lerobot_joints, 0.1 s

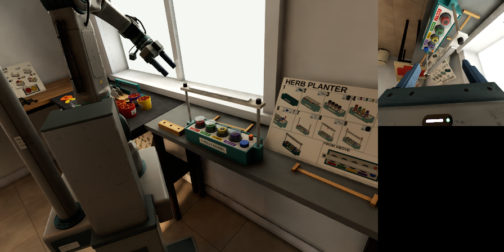R joints -29 1 -53 117 -39 72 -68, 329 -266 356, -32 -53 -79, 86 -51 0, 90. Torso joints 569. Base. Camera -617 -125 624, 85 -17 -50, -27 -95 -14
{"j1.pos": -28.8, "j2.pos": 1.0, "j3.pos": -53.0, "j4.pos": 116.7, "j5.pos": -39.0, "j6.pos": 72.4, "j7.pos": -67.8, "grip.pos": 82, "t1.pos": 569.1, "forward.pos": 0.0, "left.pos": 0.0, "turn_left.pos": 0.0}

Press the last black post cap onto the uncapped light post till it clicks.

{"done": true}
